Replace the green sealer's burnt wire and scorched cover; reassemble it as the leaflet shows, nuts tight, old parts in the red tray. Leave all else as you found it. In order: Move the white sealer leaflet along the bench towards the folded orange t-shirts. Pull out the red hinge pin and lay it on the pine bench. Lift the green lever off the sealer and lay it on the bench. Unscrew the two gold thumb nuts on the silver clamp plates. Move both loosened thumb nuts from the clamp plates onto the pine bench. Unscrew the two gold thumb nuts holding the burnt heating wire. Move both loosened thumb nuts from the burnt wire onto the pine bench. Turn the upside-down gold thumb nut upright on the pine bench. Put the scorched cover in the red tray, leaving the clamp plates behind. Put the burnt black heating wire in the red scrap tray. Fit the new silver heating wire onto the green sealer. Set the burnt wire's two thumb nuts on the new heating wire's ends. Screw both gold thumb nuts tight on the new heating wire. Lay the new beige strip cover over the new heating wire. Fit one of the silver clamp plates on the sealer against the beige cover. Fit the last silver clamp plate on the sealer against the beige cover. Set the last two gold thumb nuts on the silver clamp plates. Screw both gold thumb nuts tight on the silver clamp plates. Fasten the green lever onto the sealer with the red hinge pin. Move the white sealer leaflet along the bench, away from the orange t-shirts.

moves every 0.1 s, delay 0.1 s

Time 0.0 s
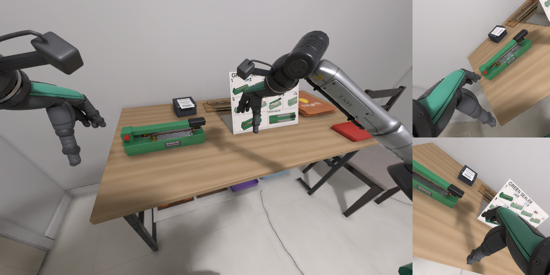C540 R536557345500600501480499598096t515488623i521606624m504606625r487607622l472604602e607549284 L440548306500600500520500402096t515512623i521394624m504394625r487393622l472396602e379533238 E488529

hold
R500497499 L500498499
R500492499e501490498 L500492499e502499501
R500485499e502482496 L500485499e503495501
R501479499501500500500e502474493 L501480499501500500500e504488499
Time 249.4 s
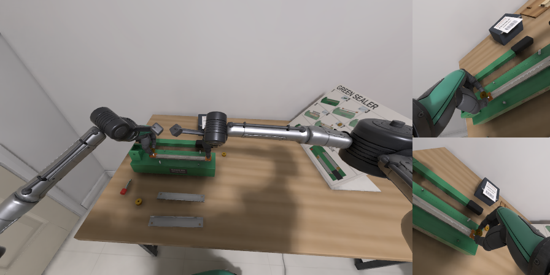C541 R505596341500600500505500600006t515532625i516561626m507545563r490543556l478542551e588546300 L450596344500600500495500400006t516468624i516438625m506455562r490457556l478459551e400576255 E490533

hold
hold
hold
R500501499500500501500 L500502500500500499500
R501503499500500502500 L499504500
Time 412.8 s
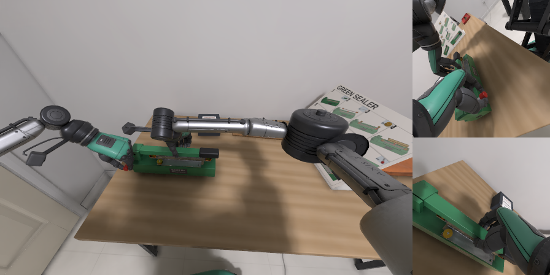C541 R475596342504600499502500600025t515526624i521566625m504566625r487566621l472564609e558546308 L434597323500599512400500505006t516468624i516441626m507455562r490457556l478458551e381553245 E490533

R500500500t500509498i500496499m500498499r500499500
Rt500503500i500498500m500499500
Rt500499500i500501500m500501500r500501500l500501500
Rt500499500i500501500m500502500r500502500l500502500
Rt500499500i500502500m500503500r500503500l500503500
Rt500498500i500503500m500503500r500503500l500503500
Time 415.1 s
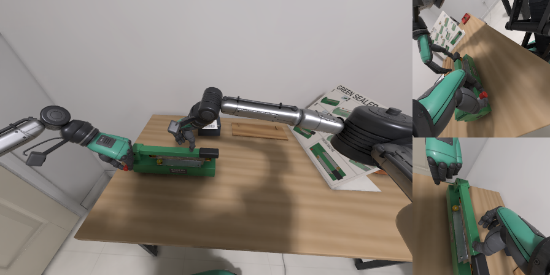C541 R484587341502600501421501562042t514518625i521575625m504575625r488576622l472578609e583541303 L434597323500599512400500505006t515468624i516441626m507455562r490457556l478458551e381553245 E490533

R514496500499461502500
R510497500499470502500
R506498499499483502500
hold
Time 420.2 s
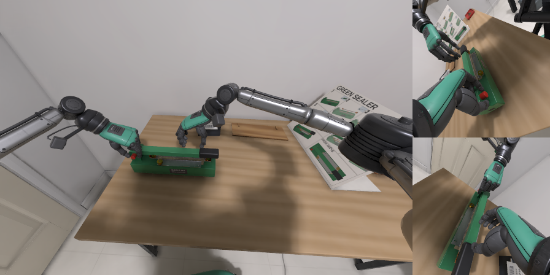C541 R490586341500600500401500514049t515514625i521579625m504579625r488580621l472581609e588544300 L435597337501599513400500503016t516475624i515432626m507455565r490458559l478459553e388554255 E490533

Lt499500500m500502505r499500504l500500502
Lr500500502l500500502
R505496498500505500500 L500496497m500501504r500500502
R515490495500513500500 L500490493
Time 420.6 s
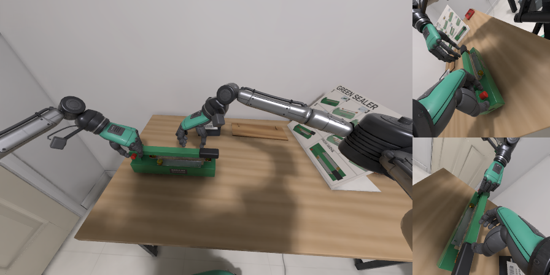C541 R490586341500600500401500514049t515514625i521579625m504579625r488580621l472581609e588544300 L435597337501599513400500503018t515476624i515430625m507457571r490459564l478460556e388554255 E490533

R527483493500522500500 L497483488499498500500r500500502l500500501
R535478491500529500500 L494479485499494500500m499499501r500501501l500500501
R539478490500533500500 L487475479497485499500
R542481491499534499500 L479473472495474498500
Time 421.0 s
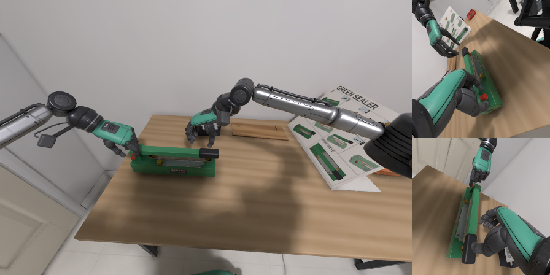C541 R500580339499600501409499541049t515514625i521579625m504579625r488580621l472581609e598540294 L434591333500599512400500499018t515476624i515430625m507457573r490459566l478460558e385552251 E490533

R544485493499535499500e528487474 L473472467494468498500m500500501l501501501
R546488495500536499500 L472472465494467498500
R548491495500536500500 L476476470495471498500
R550493496499536500500 L483483478496479498500
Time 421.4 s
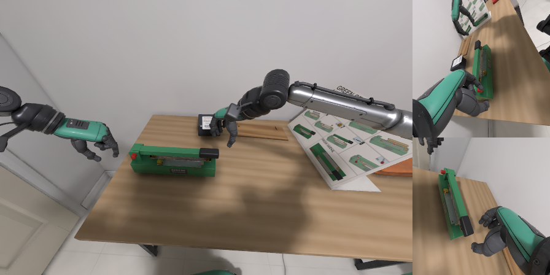C541 R518574336500600501440499580049t515514625i521579625m504579625r488580621l472581609e611536283 L424580320499600505409501459018t515476624i515430625m506457574r490460566l479461559e376544232 E490533

R550494497499537499500 L490490487497487499500
R550494498499537499500 L495495495
R550494498499537499500
R550494497499536499500 L499500500500500500500
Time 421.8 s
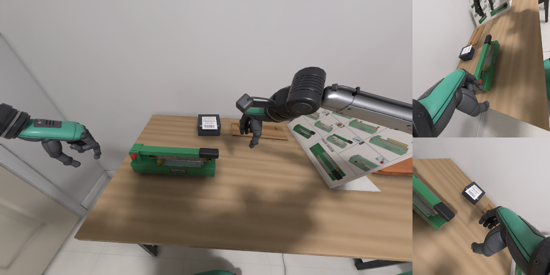C541 R538571335499600501489499599049t515514625i521579625m504579625r488580621l472581609e619534273 L419575313500600501420501440018t515476624i515430625m506457574r490460566l479461560e373539222 E490533

R550494496499536499500
R550493496499536499500
R545494497499533498500
R535496498499526498500
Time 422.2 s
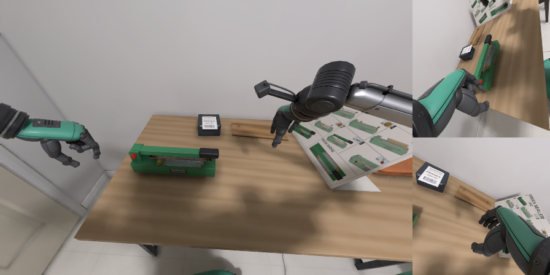C541 R559568333499600501540499592049t515514625i521579625m504579625r488580621l472581609e622534265 L418575313500600501420501440018t515476624i515430625m506457574r490460566l479461560e373539221 E490533

R522498499499516499500 L500499500
R510499500499508500500
R503499500
L500500500
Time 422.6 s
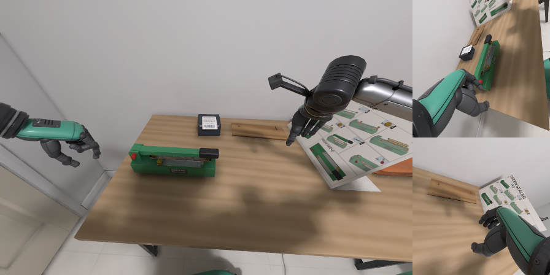C541 R569567332500600501562500578049t515514625i521579625m504579625r488580621l472581609e623534264 L418574313500600501420501440018t515476624i515430625m506457574r490460566l479461560e373539221 E490533

R500500500
hold
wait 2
R500498499 L500498499
R500492499e500494499 L500492499e501495500
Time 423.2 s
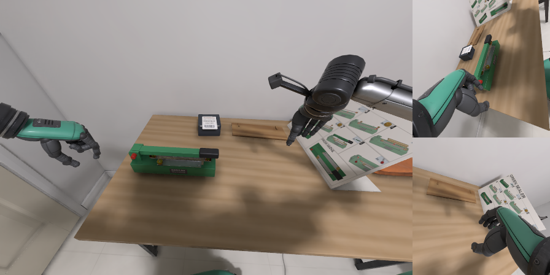C541 R570567332500600500563500578049t515514625i521579625m504579625r488580621l472581609e623534264 L418574313500600501420501440018t515476624i515430625m506457574r490460566l479461560e373539221 E490533

R500485499e499488499 L500484499e501490500
R501478499501500500500e499484499 L500478500e502486500
R501475499e498485500 L501475499e502487502
R500477500e498485500 L501477500e502487501
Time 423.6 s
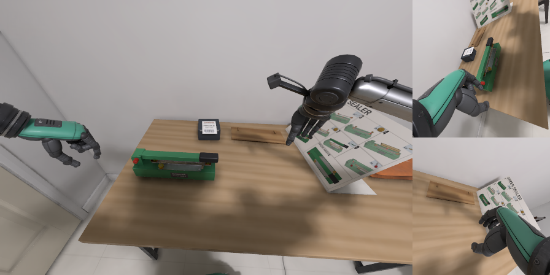C540 R569566335500600501563499578049t515514625i521579625m504579625r488580621l472581609e622536266 L418573315500600501420501440018t515476624i515430625m506457574r490460566l479461560e373542224 E490533

R500481500e498485500 L500480500e502487500
R500482500e498485500 L500482500e502487500
R500482500e498485500 L500482500e502487500
R500483500e498485500 L500483500e502487500
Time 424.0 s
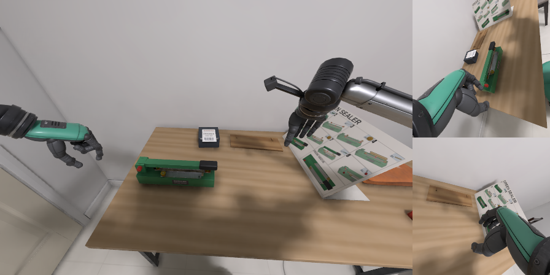C538 R569566338500600501563499578049t515514625i521579625m504579625r488580621l472581609e621538269 L417573318500600501420501440018t515476624i515430625m506457574r490460566l479461560e374545227 E490533

R500483500e498485500 L500482500e502487500
R500482500e498486500 L500483500e502487500
R500483500e498485500 L500483500e503487500
R500481500e498483500 L500481501e503485500
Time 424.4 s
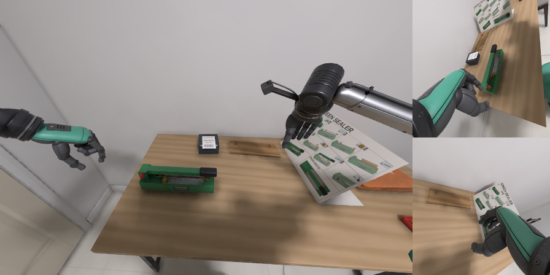C536 R568567341500600501563499578049t515514625i521579625m504579625r488580621l472581609e620541272 L417574321500600501420501440018t515476624i515430625m506457574r490460566l479461560e374548230 E490533

R500479500e498482500 L500479501e503484501
R500479500e498484501 L500479500e503484501
R500481500e498485501 L500480500e503485501
R500482500e497487501 L500482500e503487501
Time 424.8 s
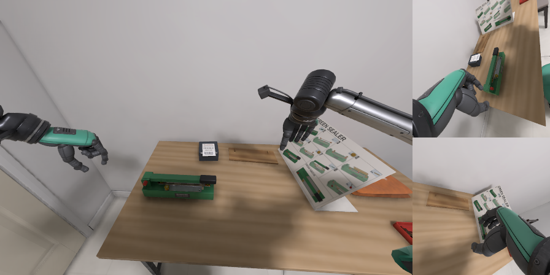C535 R568568344500600501563499578049t515514625i521579625m504579625r488580621l472581609e619544275 L416576324500600501420501440018t515476624i515430625m506457574r490460566l479461560e375552234 E490533

R500484501e497488501 L500485501e504489501
R500490501499500499500e498491500 L500490500e504492500
Re498497500 Le502497501
R500500500500500500500
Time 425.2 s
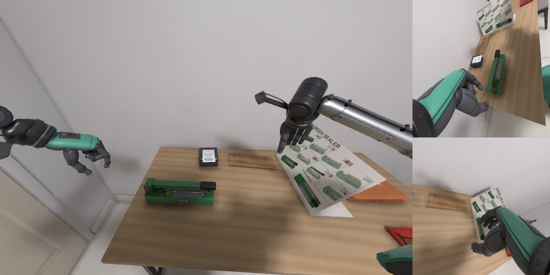C534 R567572346501600500562499578049t515514625i521579625m504579625r488580621l472581609e617547277 L416579326500600501420501440018t515476624i515430625m506457574r490460566l479461560e376556236 E490533

L500501500
hold
hold
R500499499 B500499500
B498495502
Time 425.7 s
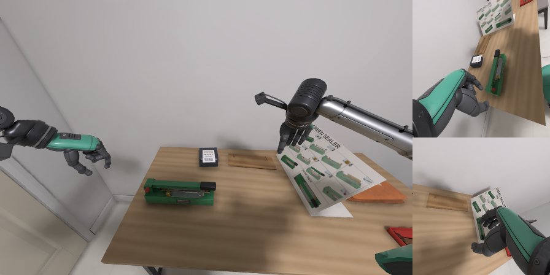C534 R567571345500600500562499578049t515514625i521579625m504579625r488580621l472581609e617547276 L416579326500600501420501440018t515476624i515430625m506457574r490460566l479461560e376555235 E490533

B496488504
B494481506
B492473508
B490467511
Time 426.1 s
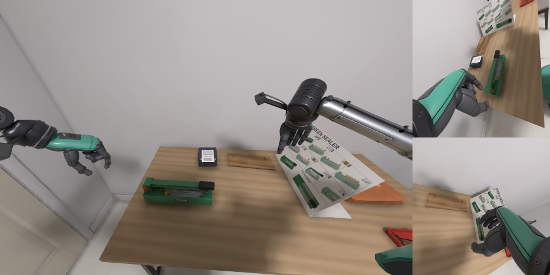C534 R567571345501600500562499578049t515514625i521579625m504579625r488580621l472581609e619547276 L416579326501600501420501440018t515476624i515430625m506457574r490460566l479461560e378555236 E490533

B488461512
L502499500 B487457513
B486453515
B485451516
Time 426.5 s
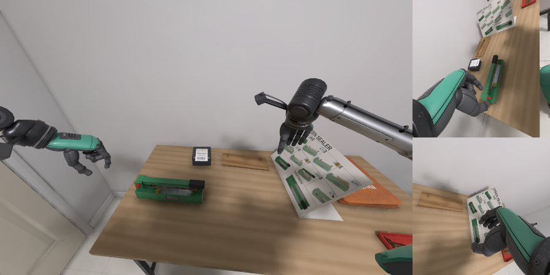C534 R567571345500600500562499578049t515514625i521579625m504579625r488580621l472581609e618547276 L416579326500600501420501440018t515476624i515430625m506457574r490460566l479461560e377555236 E490533

B485450516
B485451515
B486453515
B486456514
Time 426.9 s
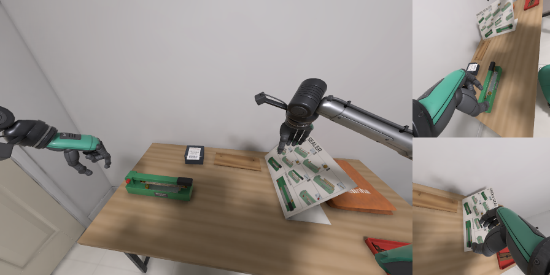C534 R567571345500600500562499578049t515514625i521579625m504579625r488580621l472581609e617547276 L416579326500600501420501440018t515476624i515430625m506457574r490460566l479461560e376555236 E490533

B488461513
B489466511
B492472509
B493479506
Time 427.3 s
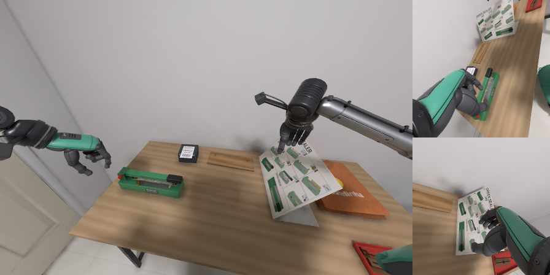C534 R567571345500600500562500578049t515514625i521579625m504579625r488580621l472581609e617547276 L416579326500600501420501440018t515476624i515430625m506457574r490460566l479461560e376555236 E490533

B496487504
B498494502
hold
hold
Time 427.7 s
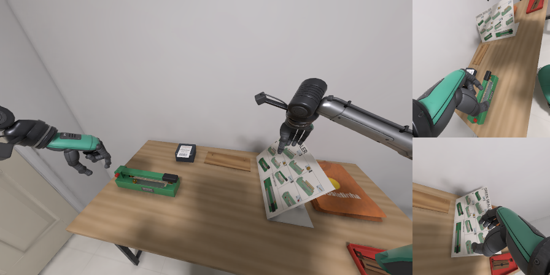C534 R567571345500600500562500578049t515514625i521579625m504579625r488580621l472581609e617547276 L416579326500600501420500440018t515476624i515430625m506457574r490460566l479461560e376555236 E490533

hold
hold
hold
R512503505499507503500
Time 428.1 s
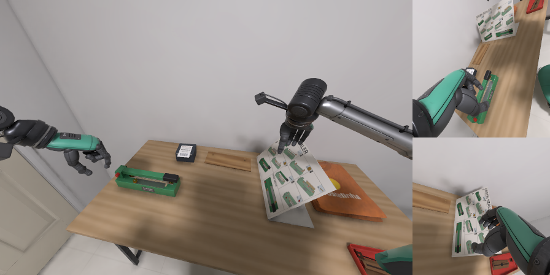C534 R567571345500600500562499578049t515514625i521579625m504579625r488580621l472581609e618547276 L416579326500600501420501440018t515476624i515430625m506457574r490460566l479461560e377555236 E490533

R523505512497514507500
R533507517496520510500
R538508518496523511500
R541510519496525511500
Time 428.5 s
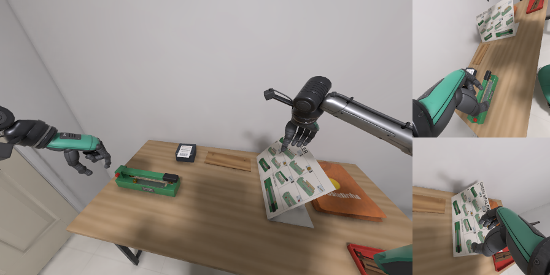C534 R577574350489599497577510563049t515514625i521579625m504579625r488580621l472581609e619547275 L416579326500600501420501440018t515476624i515430625m506457574r490460566l479461560e376555236 E490533

R542510519496525511500
R541510519496524511500
R540509519496524511500
R540509519496525511500
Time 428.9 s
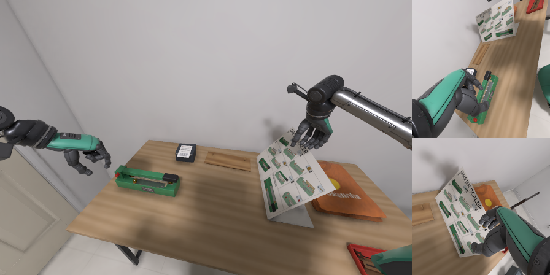C534 R591577357474596497590526535049t515514625i521579625m504579625r488580621l472581609e618548276 L416579326500600501420501440018t515476624i515430625m506457574r490460566l479461560e376555236 E490533

R540509518496525511500
R540510518497525511500
R539510517497523510500
R533512514498516507500
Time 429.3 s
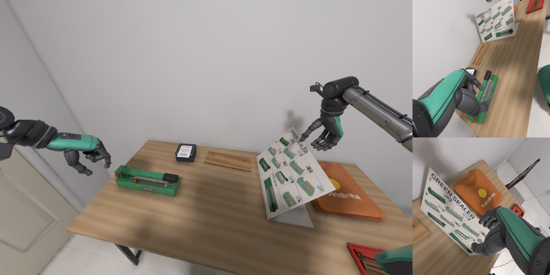C534 R608581365457590504590543500049t515514625i521579625m504579625r488580621l472581609e614550281 L416579326500600501420501440018t515476624i515430625m506457574r490460566l479461560e376555236 E490533

R526513511499508503500
R520512508500503500500
R515511506
R509507504
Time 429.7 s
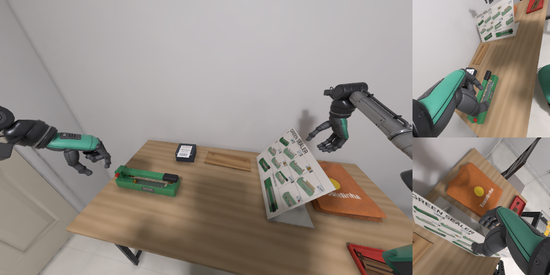C534 R619587370451587508586549485049t515514625i521579625m504579625r488580621l472581609e609550287 L416579326500600501420501440018t515476624i515430625m506457574r490460566l479461560e376555236 E490533

R504503501
hold
hold
hold
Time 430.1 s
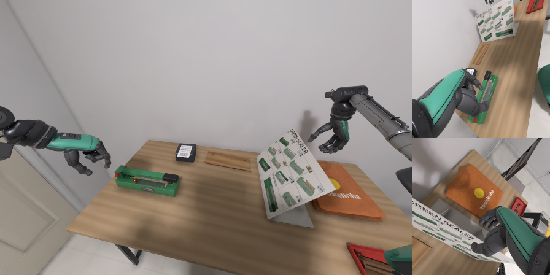C534 R622589371452587508586549486049t515514625i521579625m504579625r488580621l472581609e608550288 L416579326500600501420501440018t515476624i515430625m506457574r490460566l479461560e376555236 E490533

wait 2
R496505498
R492512496500501500500e506503492
R491515497
R491516498
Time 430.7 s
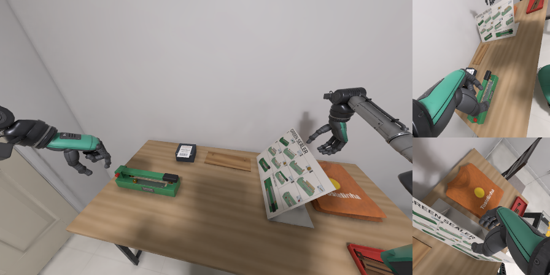C534 R620591371452587509586548485049t515514625i521579625m504579625r488580621l472581609e610551286 L416579326500600501420501440018t515476624i515430625m506457574r490460566l479461560e376555236 E490533

R490516501
R490517501
R491515502
R493513501
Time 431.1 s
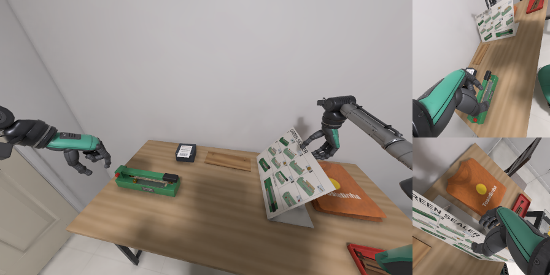C534 R616598371452587509586548485049t515514625i521579625m504579625r488580621l472581609e610553285 L416579326500600501420501440018t515476624i515430625m506457574r490460566l479461560e376555236 E490533

R496508500
R498503500
hold
hold
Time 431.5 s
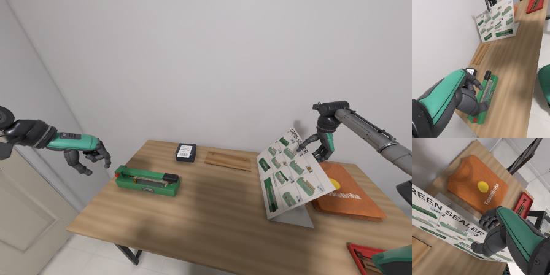C534 R614602371452587509586549485049t515514625i521579625m504579625r488580621l472581609e609555285 L416579326500600501420501440018t515476624i515430625m506457574r490460566l479461560e376555236 E490533

R500500500
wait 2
Rt500506500i500495500m500495500r500495500l500495500
hold
Ri500495500r500495500l500495500
Rt500505500i500495500m500496500r500495500l500495500
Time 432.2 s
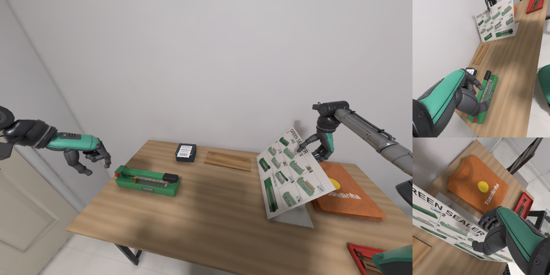C534 R614602371452587509586549485041t515519625i521575625m504575625r488576622l472577609e609555285 L416579326500600501420501440018t515476624i515430625m506457574r490460566l479461560e376555236 E490533

Rt500504500i500495500m500496500r500495500l500495500
Rt500505500i500495500m500496500r500495500l500495500
Rt500505500i500495500m500496500r500495500l500495500
Rt500505500i500495500m500496500r500495500l500495500
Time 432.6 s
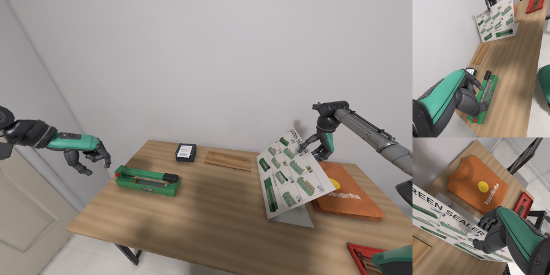C534 R614602371452587509586549485031t515524625i521569625m504570625r488570622l472571609e609555285 L416579326500600501420501440018t515476624i515430625m506457574r490460566l479461560e376555236 E490533

Rt500505500i500495500m500496500r500495500l501495500
Rt500505499i500495500m500496500r500495500l501494500
Rt500505499i500495500m500496500r500495500l500495500
Rt499505500i500495500m500496500r500495500l500495500
